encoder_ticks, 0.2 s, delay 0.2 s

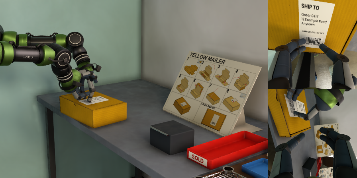R joints -9 -38 118 12 -55 -6, 377 -136 977, 88 27 -39, 42 -6 90, 40, tips 0 -29 145, 12 28 147, -12 28 147. L joints -28 0 89 36 -70 113, 420 -29 900, 0 0 -100, 3 -100 0, 37, tips 0 28 146, 12 -26 147, -12 -26 147. Torso joints 801. Base. Camera -445 -1479 1398, 59 76 -27, 79 -61 0
1941,1618,3392,2186,1425,1981,40,0,-29,145,12,28,147,-12,28,147,1730,2052,3056,2461,1247,3332,37,0,28,146,12,-26,147,-12,-26,147,801,0,0,2048

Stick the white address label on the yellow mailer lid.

2038,1653,3416,2224,1346,1887,65,0,-42,145,12,41,147,-12,41,147,1821,1958,3272,2469,1094,3333,66,0,42,146,12,-41,147,-12,-41,147,801,0,0,2048
